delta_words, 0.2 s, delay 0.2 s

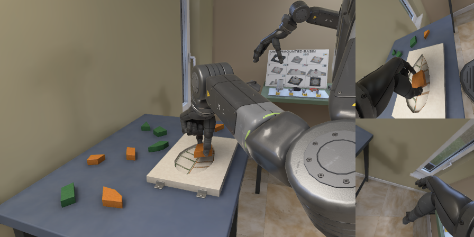R 400 132 1131, 0 100 0, -76 0 65, 96, tips 15 -12 123, 21 106 124, 4 106 125, -13 107 122, -28 104 102. L 57 286 597, -1 100 2, 21 2 -98, 26, tips 15 -17 125, 15 -72 125, 6 -45 63, -10 -42 56, -22 -42 51. Camera 1201, -1 33 94, 100 3 0

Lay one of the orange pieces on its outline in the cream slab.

L right 9 down 9 away 12 cw 8 close 15t501491498i501510498m500500500r500500501l500500500
